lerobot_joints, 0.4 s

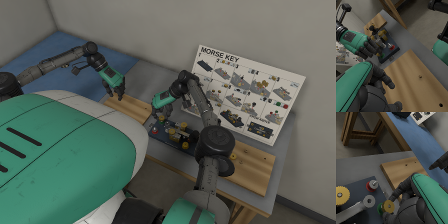R joints 84 -2 -87 38 118 -79 -87, 521 86 50, 0 0 -100, -52 85 0, 12, tips 14 28 124, 15 65 125, 7 45 69, -10 42 61, -22 41 56. L joints 86 61 -87 76 123 -79 -83, 502 301 93, 0 0 -100, 6 100 0, 15, tips 15 -25 124, 15 -68 126, 6 -43 74, -10 -40 66, -21 -39 59. Torso joints 285. Base. Camera -45 -220 849, 58 28 -77, 44 -90 1
{"right_j1.pos": 83.6, "right_j2.pos": -1.9, "right_j3.pos": -87.4, "right_j4.pos": 37.7, "right_j5.pos": 118.1, "right_j6.pos": -79.3, "right_j7.pos": -87.3, "right_grip.pos": 12, "right_thumb_x.pos": 14.4, "right_thumb_y.pos": 28.2, "right_thumb_z.pos": 124.1, "right_index_x.pos": 15.0, "right_index_y.pos": 64.7, "right_index_z.pos": 125.2, "right_middle_x.pos": 6.7, "right_middle_y.pos": 44.7, "right_middle_z.pos": 69.1, "right_ring_x.pos": -10.2, "right_ring_y.pos": 42.3, "right_ring_z.pos": 61.5, "right_little_x.pos": -21.6, "right_little_y.pos": 40.9, "right_little_z.pos": 56.0, "left_j1.pos": 85.9, "left_j2.pos": 60.8, "left_j3.pos": -86.6, "left_j4.pos": 76.2, "left_j5.pos": 123.5, "left_j6.pos": -78.7, "left_j7.pos": -83.5, "left_grip.pos": 16, "left_thumb_x.pos": 14.7, "left_thumb_y.pos": -25.4, "left_thumb_z.pos": 124.4, "left_index_x.pos": 14.9, "left_index_y.pos": -68.5, "left_index_z.pos": 125.6, "left_middle_x.pos": 6.4, "left_middle_y.pos": -43.1, "left_middle_z.pos": 74.0, "left_ring_x.pos": -10.1, "left_ring_y.pos": -40.0, "left_ring_z.pos": 65.9, "left_little_x.pos": -21.1, "left_little_y.pos": -39.5, "left_little_z.pos": 59.0, "t1.pos": 284.8, "forward.pos": 0.0, "left.pos": 0.0, "turn_left.pos": 0.0}

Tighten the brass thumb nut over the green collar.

{"right_j1.pos": 83.6, "right_j2.pos": -1.9, "right_j3.pos": -87.4, "right_j4.pos": 37.8, "right_j5.pos": 118.1, "right_j6.pos": -79.3, "right_j7.pos": -87.3, "right_grip.pos": 14, "right_thumb_x.pos": 2.5, "right_thumb_y.pos": 28.4, "right_thumb_z.pos": 124.1, "right_index_x.pos": 26.4, "right_index_y.pos": 65.9, "right_index_z.pos": 125.2, "right_middle_x.pos": 6.6, "right_middle_y.pos": 44.7, "right_middle_z.pos": 69.2, "right_ring_x.pos": -10.2, "right_ring_y.pos": 42.2, "right_ring_z.pos": 61.5, "right_little_x.pos": -21.4, "right_little_y.pos": 40.9, "right_little_z.pos": 56.1, "left_j1.pos": 85.9, "left_j2.pos": 60.8, "left_j3.pos": -86.6, "left_j4.pos": 76.2, "left_j5.pos": 123.5, "left_j6.pos": -78.7, "left_j7.pos": -83.5, "left_grip.pos": 16, "left_thumb_x.pos": 14.6, "left_thumb_y.pos": -25.2, "left_thumb_z.pos": 124.4, "left_index_x.pos": 14.7, "left_index_y.pos": -68.3, "left_index_z.pos": 125.6, "left_middle_x.pos": 6.3, "left_middle_y.pos": -43.2, "left_middle_z.pos": 74.2, "left_ring_x.pos": -10.1, "left_ring_y.pos": -39.7, "left_ring_z.pos": 65.2, "left_little_x.pos": -20.9, "left_little_y.pos": -39.5, "left_little_z.pos": 59.1, "t1.pos": 284.8, "forward.pos": 0.0, "left.pos": -0.2, "turn_left.pos": 0.0}
